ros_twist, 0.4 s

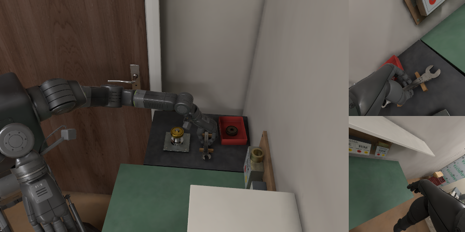R 428 82 378, 0 0 -100, 100 0 0, 96, tips 15 -12 123, 21 106 124, 4 106 125, -13 107 122, -28 104 102. L 174 744 23, 1 0 -100, -64 -77 0, 12, tips 15 -32 124, 24 -59 126, 6 -59 126, -10 -43 56, -22 -42 51. Base. Camera 884 71 1059, -60 42 -68, 57 82 0

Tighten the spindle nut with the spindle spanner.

right_twist: {linear: {x: 0.000, y: 0.000, z: 0.000}, angular: {x: 0.00, y: 0.00, z: 0.00}}
right_gripper: {position: 0.096}
right_thumb: {thumb_x: 0.000, thumb_y: 0.000, thumb_z: 0.000}
right_index: {index_x: 0.000, index_y: 0.000, index_z: 0.000}
right_middle: {middle_x: 0.000, middle_y: 0.000, middle_z: 0.000}
right_ring: {ring_x: 0.000, ring_y: 0.000, ring_z: 0.000}
right_little: {little_x: 0.000, little_y: 0.000, little_z: 0.000}
left_twist: {linear: {x: 0.000, y: -0.001, z: -0.001}, angular: {x: 0.00, y: 0.00, z: 0.00}}
left_gripper: {position: 0.019}
left_thumb: {thumb_x: -0.003, thumb_y: 0.045, thumb_z: 0.011}
left_index: {index_x: 0.003, index_y: -0.027, index_z: 0.006}
left_middle: {middle_x: 0.000, middle_y: -0.022, middle_z: 0.006}
left_ring: {ring_x: 0.000, ring_y: 0.000, ring_z: 0.000}
left_little: {little_x: 0.000, little_y: 0.000, little_z: 0.000}
cmd_vel: {linear: {x: 0.000, y: 0.000}, angular: {z: 0.000}}
